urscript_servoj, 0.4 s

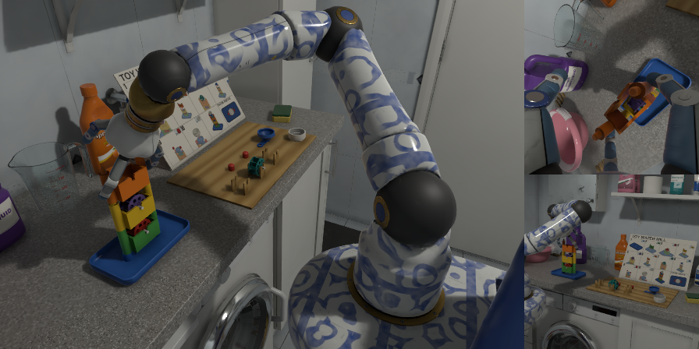R joints 54 57 100 116 86 -69 74, 587 60 201, 63 -3 -78, -78 3 -63, 120, tips 0 -76 147, 56 30 147, -57 30 147. Torso joints 572. Base. Camera 74 485 559, 37 -76 -54, -91 -42 -2
servoj([0.9492, 0.9872, 1.7370, 2.0187, 1.5086, -1.2074, 1.2851])
rq_move(39)
set_thumb([0.000, -0.076, 0.147])
set_index([0.056, 0.030, 0.147])
set_middle([-0.057, 0.030, 0.147])
set_torso([0.572])
set_base([0.000, 0.000, 0.0000])

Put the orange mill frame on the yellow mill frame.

servoj([0.9479, 0.9909, 1.7256, 2.0308, 1.4950, -1.1990, 1.2994])
rq_move(29)
set_index([0.061, 0.033, 0.148])
set_middle([-0.062, 0.032, 0.148])
